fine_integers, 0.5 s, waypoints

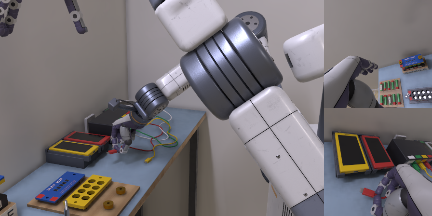R 458 -494 833, 21 10 -97, 47 -88 1, 0, tips 17 36 106, 19 52 108, 7 44 65, -10 42 58, -21 41 52. L 529 -50 1260, 0 0 -100, -100 0 0, 96, tips 15 12 123, 21 -106 124, 4 -106 125, -13 -107 122, -28 -104 102. Base. Camera 364 593 1337, -3 -95 -32, -100 4 0
45793,-49439,83270,-29793,-7490,-3570,0,1740,3633,10630,1913,5159,10770,672,4426,6525,-963,4242,5778,-2120,4065,5237,52873,-5036,125965,-22229,22199,1,9600,1508,1198,12309,2107,-10567,12423,400,-10621,12529,-1252,-10689,12155,-2813,-10439,10221,0,0,0

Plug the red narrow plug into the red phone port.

45454,-51135,83389,-30996,-1915,-4042,36,1787,3951,10473,1956,4839,10606,670,4487,6464,-971,4252,5779,-2083,4063,5242,52882,-4993,125962,-22228,22199,1,9600,1508,1198,12309,2107,-10566,12423,400,-10620,12530,-1252,-10689,12154,-2813,-10438,10221,12,-7,5
